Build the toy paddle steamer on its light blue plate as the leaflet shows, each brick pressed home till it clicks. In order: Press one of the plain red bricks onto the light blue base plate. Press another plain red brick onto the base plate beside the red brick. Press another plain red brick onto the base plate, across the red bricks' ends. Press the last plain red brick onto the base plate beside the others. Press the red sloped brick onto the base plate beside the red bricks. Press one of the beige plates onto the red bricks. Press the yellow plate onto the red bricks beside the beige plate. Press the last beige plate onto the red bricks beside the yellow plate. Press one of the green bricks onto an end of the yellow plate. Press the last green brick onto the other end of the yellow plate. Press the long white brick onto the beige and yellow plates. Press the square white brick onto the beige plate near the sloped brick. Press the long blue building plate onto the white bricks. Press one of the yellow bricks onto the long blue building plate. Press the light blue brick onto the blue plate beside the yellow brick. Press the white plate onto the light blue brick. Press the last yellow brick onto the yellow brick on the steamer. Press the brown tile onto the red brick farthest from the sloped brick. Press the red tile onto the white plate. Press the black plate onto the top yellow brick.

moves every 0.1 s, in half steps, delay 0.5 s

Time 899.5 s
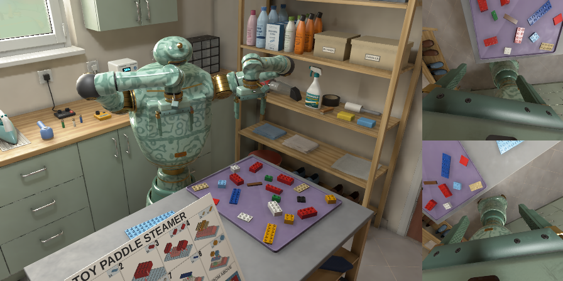C528 R464649553500600500407500463110e392599545 L540651595500600500407500463110e583611650

hold
B501500497
B504498488
R500500500 B507496476
B511495464
L496498498 B514493453
B517491442
B519490435
B521489428
B522488423
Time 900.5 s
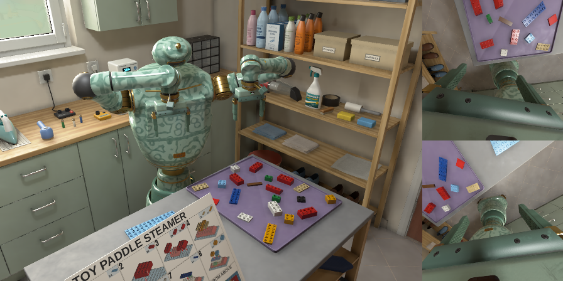C528 R459649550500600500405500467110e389599545 L537651589500600500406500467110e583611644

B523488419
B523488419
B524487420
B522488424
B520489430
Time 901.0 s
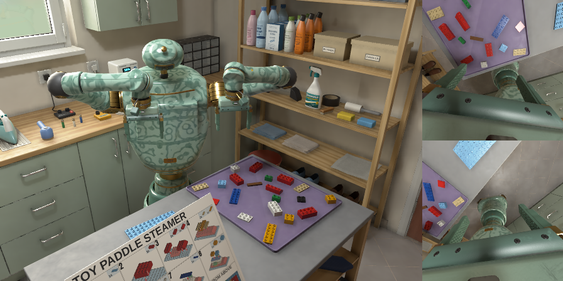C528 R430649538500600500400500493110e359599552 L515651556500600500400500492110e573611595

B519490436
B517492444
B513494455
R502498502 B510495467
B506497479
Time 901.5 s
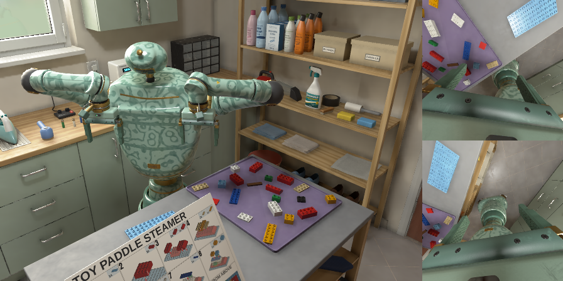C528 R399649534500600500402500518110e336599564 L485651530500600500402500518110e554611557

B503498491
hold
hold
hold
hold
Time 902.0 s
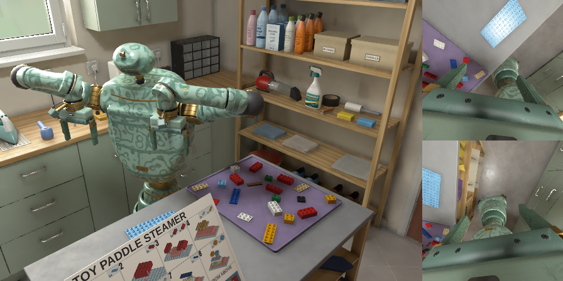C528 R378649536500600500406500535110e320599578 L462651517500600500406500534110e532611530

hold
R500492502e500494502 L500492502e500492502
R502480502e502482504 L502480502e500478508
R502468504e504470508 L502468504e502464510
R502458504e506460510 L500458504498500500500e500454512
R500448502498500500500e508452514 L500448502e500446514
R500444502e510450514 L500444502e498444514
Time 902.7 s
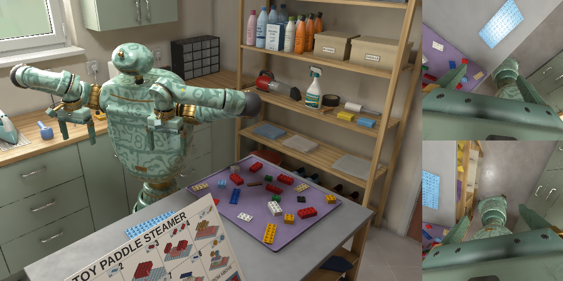C528 R377649536500600500406500535110e319599579 L461651517500600500406500535110e530610528

R500448502e508452512 L500448502e498448512
R500456502e508456508 L500456502e500454510
R500458500e508456508 L500458500e500454510
R500456500e508456508 L500456500e500454510
R500460502e508458508 L500458500e500456508
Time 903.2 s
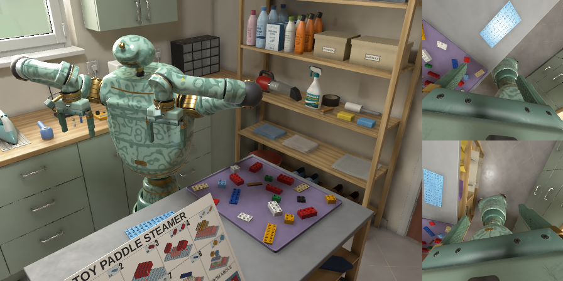C528 R377638537500600499406501535110e321588582 L461640517500600499406500535110e530598531

R500458500e508458506 L500458500e500456508
R500460500e506460506 L500460500e500456508
R500460500e506460506 L500460502e500456508
R500460500e506458506 L500460500e500456508
R500458500e506458506 L500458500e500456506
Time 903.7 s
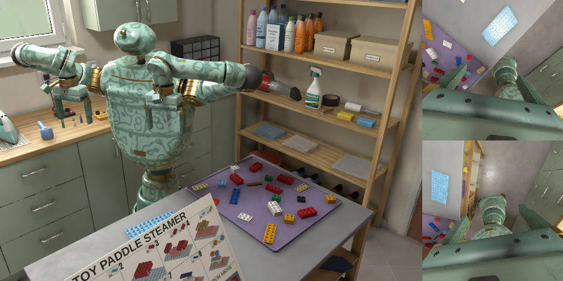C528 R377627537500600499406500535110e322579584 L461629517500600499406500535110e530588533

R500460502e506458506 L500458500e500456506
R500458502e506458506 L500458500e498454508
R500460500e506460504 L500460500e498456506
R500462500502500500500e506460502 L500462500e500456506
R500468500e504462502 L500468500e500458504
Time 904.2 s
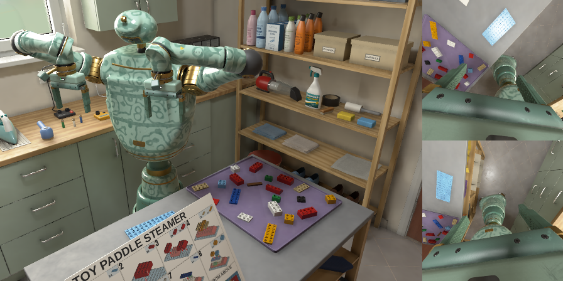C528 R377617537500600499406501535110e324568586 L461619517500600499406500535110e529576535

R500478500e502472502 L500480500500500500500e500468502
hold
L500498500
hold
hold
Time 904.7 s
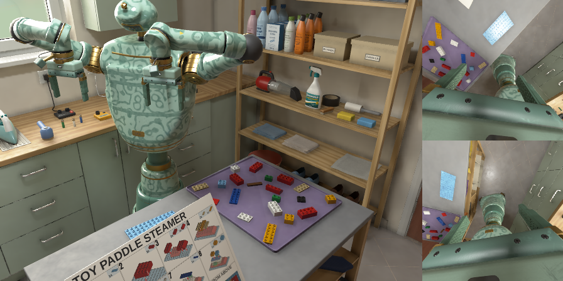C528 R377606537500600500406500535110e325557587 L461608517500600500406500535110e529564537

hold
L516504482500514502500
L532512460498530504500
L553522433496548506500
L569530417496560508500
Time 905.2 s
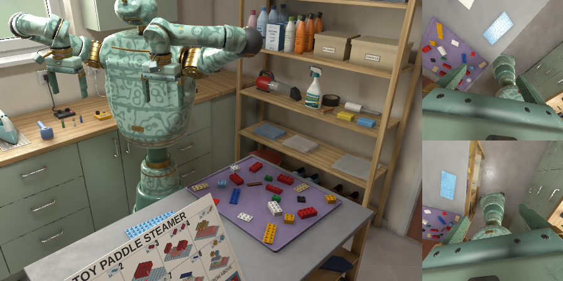C528 R377604536500600500406500535110e326553587 L461606517500600500406500535110e529560537

L577536413494566508500
L579538415490568508500
L579538417488568506500
L581540419488568506500
R500500500 L581540425488566506500
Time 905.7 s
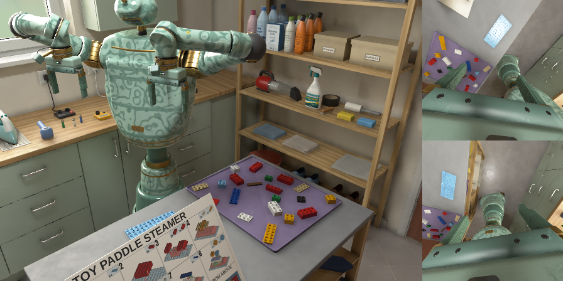C528 R377604536500600500406500535110e326553587 L469609507497600499418498558110e535570537

L583540427486566506500
L579540429484566506500
L577540431482566506500
L575540431480568504500e492514488
L575538435480566504500
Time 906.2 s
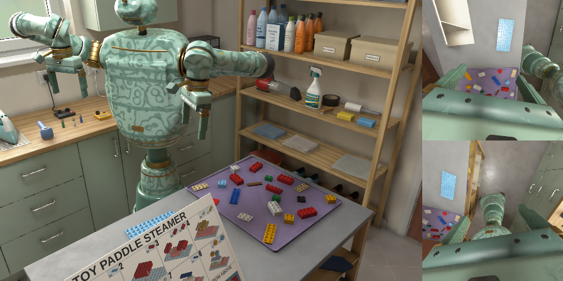C528 R377604536500600500406500535110e326553587 L487618487489599497461498592110e541581539

L573538437480566504500
L571536439478564504500
L555528449480552502500
L540520464486536502500
L520510480492520500500
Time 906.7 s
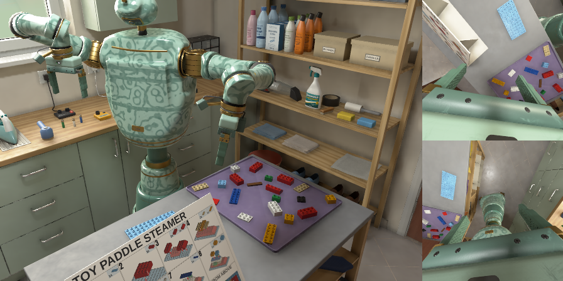C528 R377604536500600500406500535110e326553587 L508629469480598495521510597110e541588539

hold
hold
hold
hold
hold
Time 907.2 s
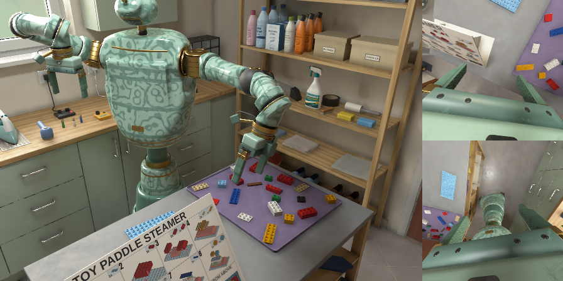C528 R377604536500600500406500535110e326553587 L525638454473596493565524572110e530592530

hold
L498498500
hold
hold
hold
L500510522500502498460
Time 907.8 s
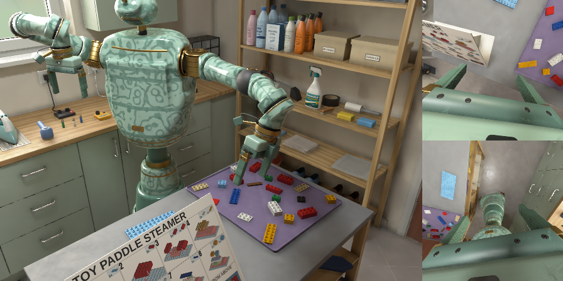C528 R377604536500600500406500535110e326553587 L525638454473596492566524571110e531592530

L500522544500504496460
L503538572500506496460
L501548592502506496471
L501556606504508494500
L499560610504508492500
L499562610502510492500
L499560610502510494500
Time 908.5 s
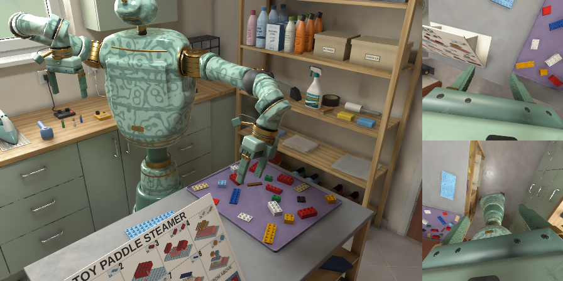C528 R377604536500600500406500535110e326553587 L525641459475597492568523570066e536593534

L501560612504508494500
L501562612504508492500
L501562612504510492500e525486566
L499562610504510494500e519492560
L499560610502508494500
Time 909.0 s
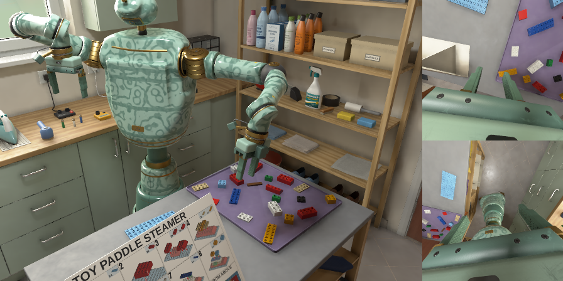C528 R377604536500600500406500535110e326553587 L525656487482598494574518565046e554594556

L501562612502508492500
L501562612502508492500
L501562612502508492500
L501560608502508492500e504492532
L501560608502508492500e502498522
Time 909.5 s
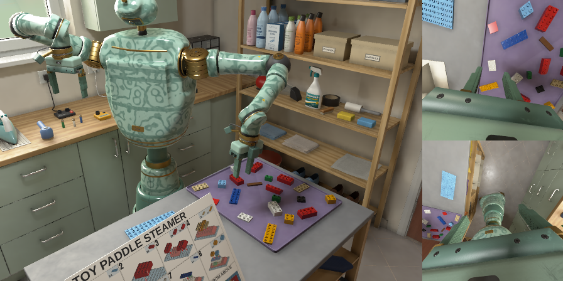C528 R377604536500600500406500535110e326553587 L525672515488599498580511559046e561590574

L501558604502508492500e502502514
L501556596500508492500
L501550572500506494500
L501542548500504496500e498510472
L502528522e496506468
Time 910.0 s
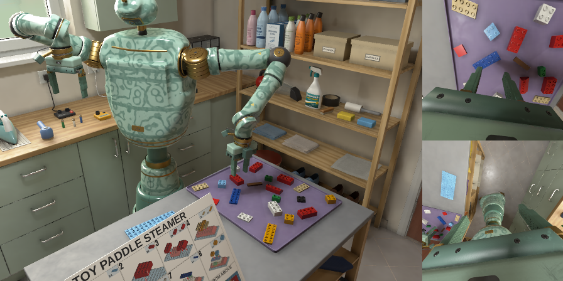C528 R377604536500600500406500535110e326553587 L525688544495600499584505553046e563586584

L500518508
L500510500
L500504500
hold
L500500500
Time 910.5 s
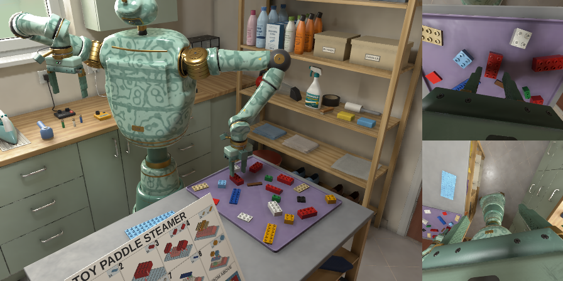C528 R377604536500600500406500535110e326553587 L525701563499600500587501549046e563588583

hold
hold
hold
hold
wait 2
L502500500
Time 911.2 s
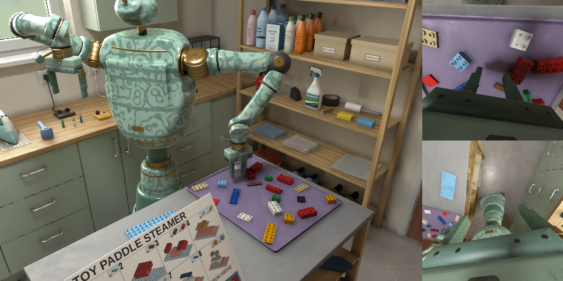C528 R377604536500600500406500535110e326553587 L525703563500600500587501549046e563589580

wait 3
L512494512500504500495
L528488526500508500500
L544482538500512500500
L552480543500512500500
L546490540500512500500
L534504528500512498500
L518510514
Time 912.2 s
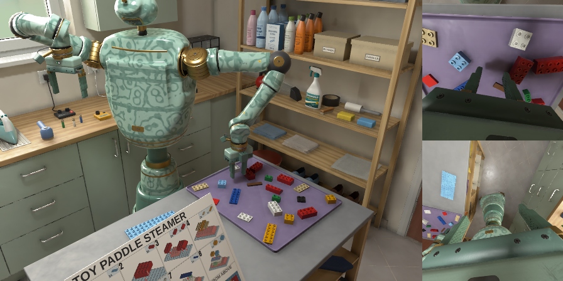C528 R377604536500600500406500535110e326553587 L526703564500600500587500548041e563588581

L506510506
L502508502
L500506500
hold
hold
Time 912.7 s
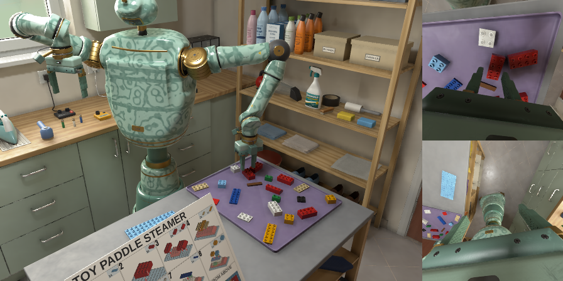C528 R377604536500600500406500535110e326553587 L538701573500600500592500538041e563580589

hold
L498510500
L496520500
L498526498e500522472
L500524498e498520468
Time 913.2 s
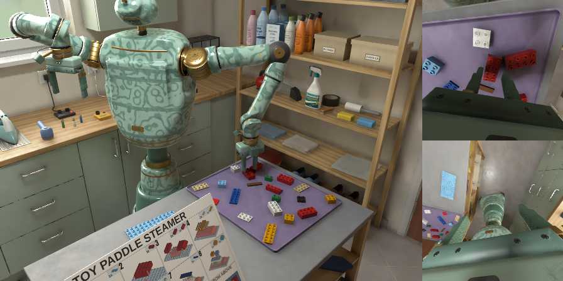C528 R377604536500600500406500535110e326553587 L538702574500600500592500538041e563582588

L500516502e498512476
L498508502
hold
hold
hold
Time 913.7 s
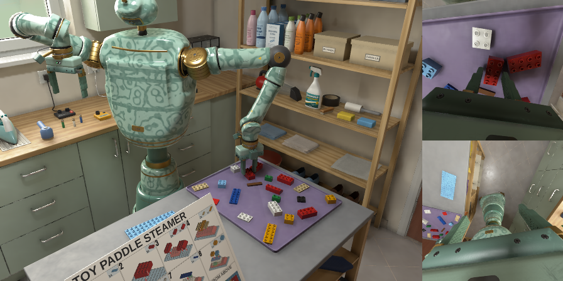C528 R377604536500600500406500535110e326553587 L538707573500600500592500538041e563585585

L500500500500500500480
hold
hold
hold
L500498502e498498490
L500496502
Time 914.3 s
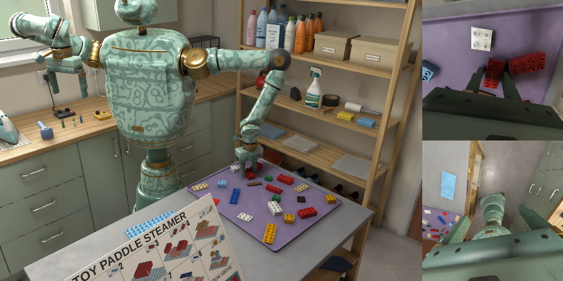C528 R377604536500600500406500535110e326553587 L537708573500600500592500538041e563587581

L500484502
L500466500
L484458488500490502500
L454458462500474502500
L427470437500460500500
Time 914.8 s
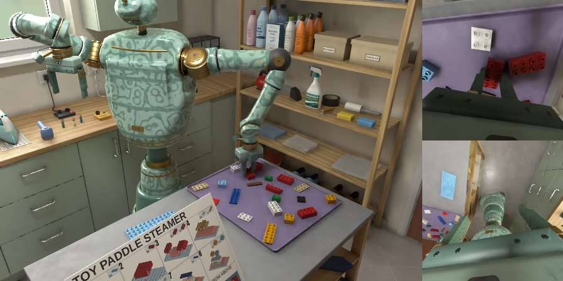C528 R377604536500600500406500535110e326553587 L537708574500600500592500538031e563587581

L411486423500454500500
L405496417500450500500
L403498417500448500500
L403498417500448500500
L403500417500448502500
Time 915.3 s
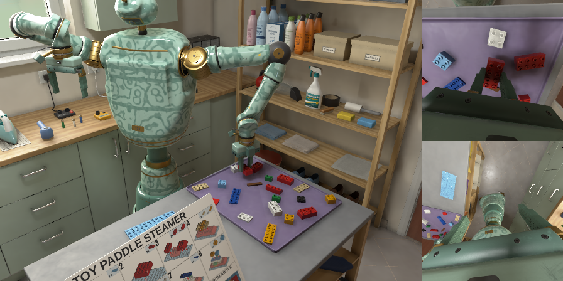C528 R377604537500600500406500535110e326553587 L532699568500600500587500549031e563581583

L401500415500448502500
L403498417498448500500
L403496417498448500500
L403498417498448500500
L401498417500448500500e423534421
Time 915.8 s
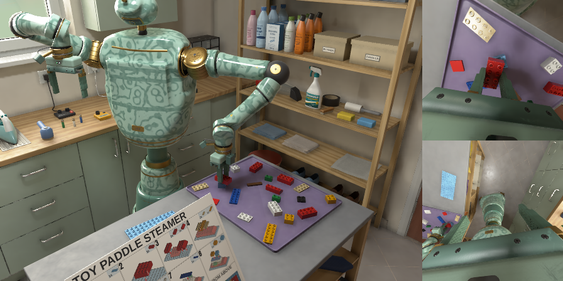C528 R377604536500600500406500535110e326553587 L507699547500600501556499583031e559595567

L403498419500448500500e417526425
L403496417498446502500
L405498419498446502500
L405498419498448500500
L405498419500452500500
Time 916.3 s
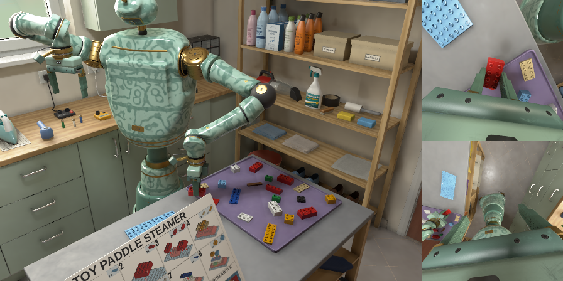C528 R377604536500600500406500535110e326553587 L482699525500600500512500599031e545609545

L415502427500456502500
L431512441498460502500
L456524462496472500500
L480536482
L498536496
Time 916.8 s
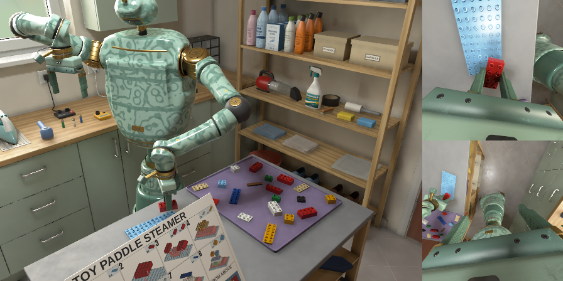C528 R377604536500600500406500535110e326553587 L457699503500600501465500594031e521616528

L504522500
L502508502
L502502502500500500500
hold
hold
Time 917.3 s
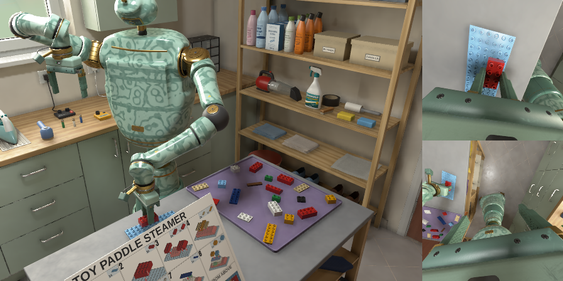C528 R377604536500600500406500535110e326553587 L444705492500600500443500582031e502620523

hold
L500502500
L500504500502500498500
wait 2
L500500500
hold
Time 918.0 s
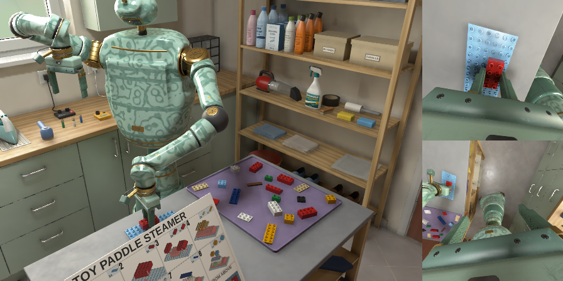C528 R377604536500600500406500535110e326553587 L444707492500600500443500582031e502622523

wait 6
L498500502
L498502502
L500506502
L500508500
L500510500
L500514500
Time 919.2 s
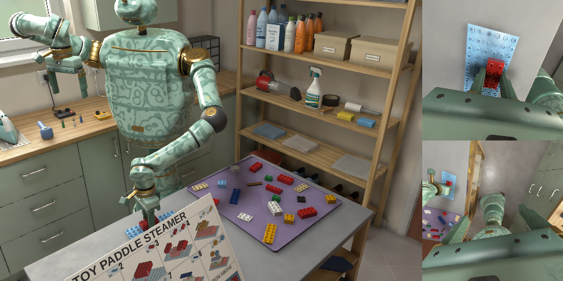C528 R377604536500600500406500535110e326553587 L444708492501600501443500582031e501622523

L500518500
L500524500
L500526502
L500522502
hold
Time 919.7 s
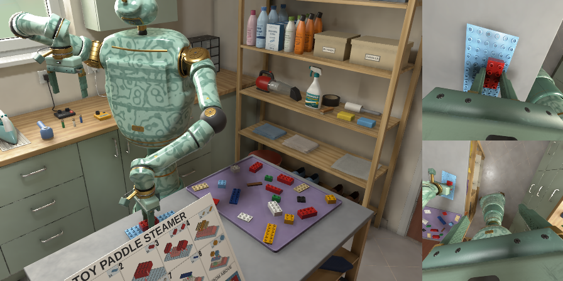C528 R377604537500600500406500535110e326553587 L444709492501600501443500582031e500623523

hold
L502510502
L502502502500500500510
L502500502
hold
L500496502
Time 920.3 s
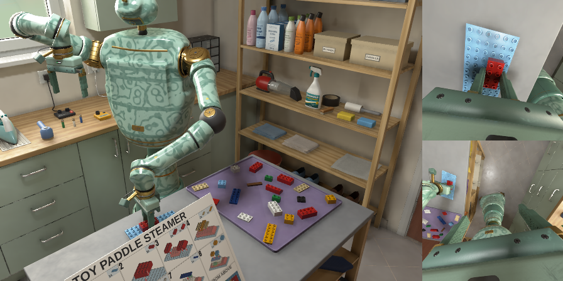C528 R377604537500600500406500535110e326553587 L444709492501600500443500582031e499624523

hold
hold
hold
L500474500
L508450506500502500500
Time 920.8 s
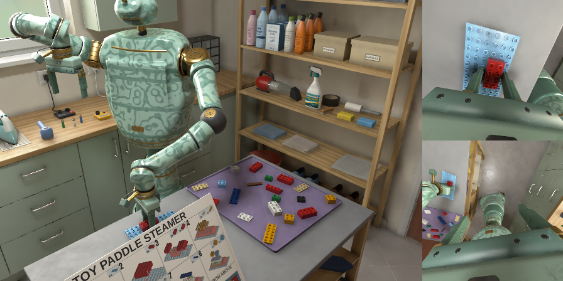C528 R377604536500600500406500535110e326553587 L444710492501600500443500582041e500624523

L538452532500512500500
L569468563500524500537e588468517
L591484581500532500500
L597494587502534500500
L603502591502536500500
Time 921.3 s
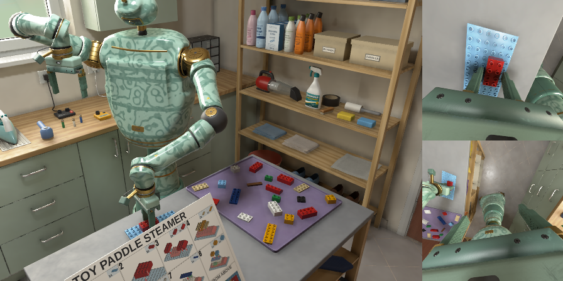C528 R377604536500600500406500535110e326553587 L444706492501600500443500582041e501623523

L601502591502536500500
L603502593502536498500
L601502593502536498500
L601500591500536500500
L601500591500536500500
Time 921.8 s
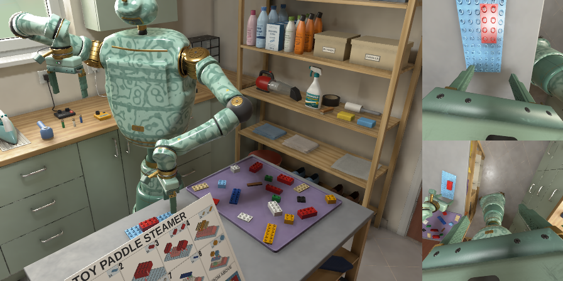C528 R377604536500600500406500535110e326553587 L463700510500600500464501593078e522615529

L599500589502534500500
L599502589502534498500
L599500589500534498500
L599500589500534500500
L601500591502536500500e527434582
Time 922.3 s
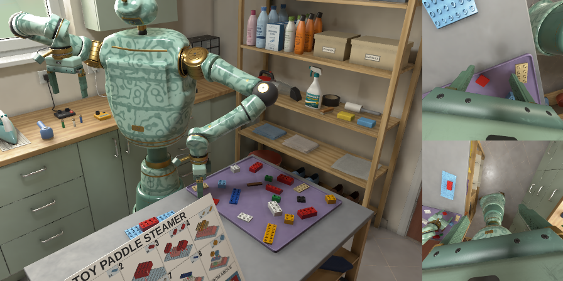C528 R377604536500600500406500535110e326553587 L490699533500600499496501600078e547608547

L601500591502536500500e519434580
L597498589500534500500
L601498591500534500500
L597498587500532500500
L591502581502530500500
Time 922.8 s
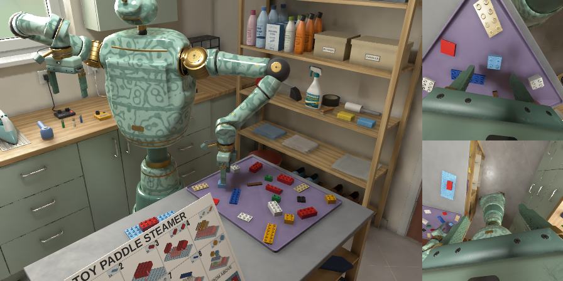C528 R377604536500600500406500535110e326553587 L515699556500600500528500596078e560593569

L571510563502524498500
L548518545500518498500
L524518522500510500500
L508514508
L500508500
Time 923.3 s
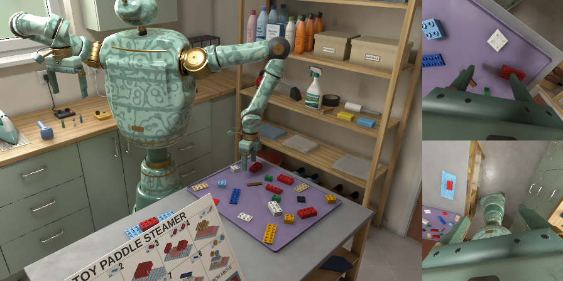C528 R377604536500600500406500535110e326553587 L540699579500600500555501583078e562577585

L498504498
hold
hold
L500500500
hold
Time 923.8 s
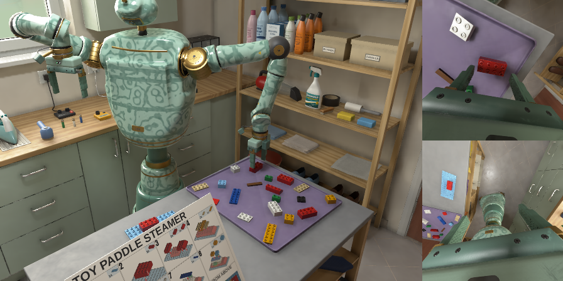C528 R377604536500600500406500535110e326553587 L549703587499600500564500577078e563577589

hold
L494506504
L488512504e504516514
L490518504e504522510
L496520502e504520502
L500516500e502516494
L500508500e502506496
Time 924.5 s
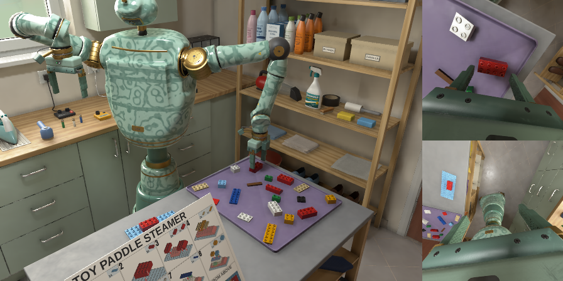C528 R377604536500600500406500535110e326553587 L549703587500600500564500577078e563578589

Le500504498
hold
hold
hold
hold
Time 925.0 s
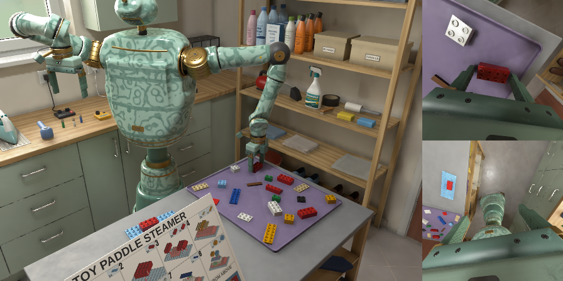C528 R377604536500600500406500535110e326553587 L547708587500600500564500577078e564583590

L500500500500500500475
hold
hold
hold
L500498500
L500494500
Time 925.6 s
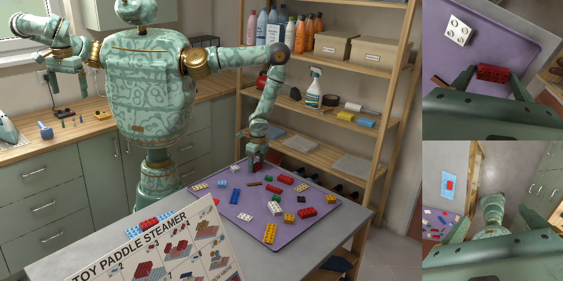C528 R377604536500600500406500535110e326553587 L547708587500600500564500577078e564583590

L500482502
L498466502
L482456484
L455458452500502500500
L429470427500506500500
L415488411500506500500
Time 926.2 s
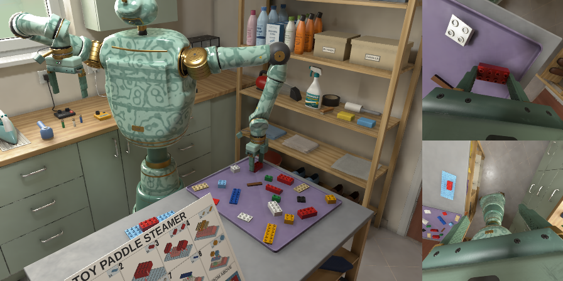C528 R377604536500600500406500535110e326553587 L547707587500600500564500577063e563581590

L407498403500506500500
L407500403500508500500e499554450
L409498405498508502500
L407498401498508502500
L409500403500506500500
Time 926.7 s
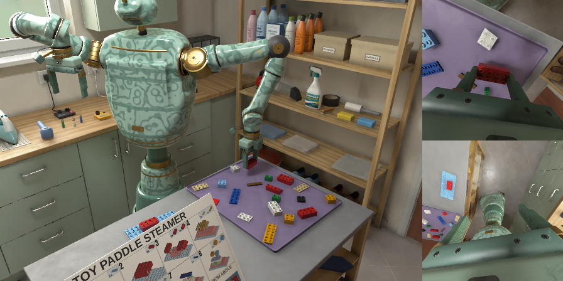C528 R377604536500600500406500535110e326553587 L537698577500600500566500575063e562575585

L407498403500506500500
L409498405498506500500
L409498403498508500500
L409498405500508500500
L409498405500508502500e435552425
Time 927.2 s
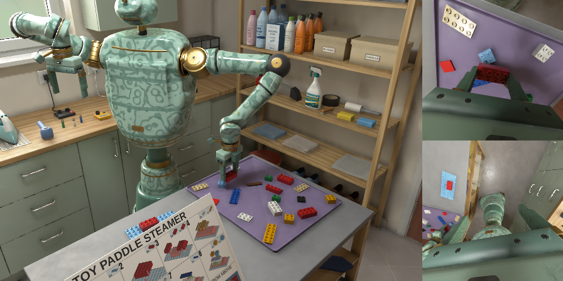C528 R377604536500600500406500535110e326553587 L511698549500600500571500570063e559593567

L411498407498506502500
L411498407498506500500
L411498407498508500500
L411498405498508500500
L411498405498506500500
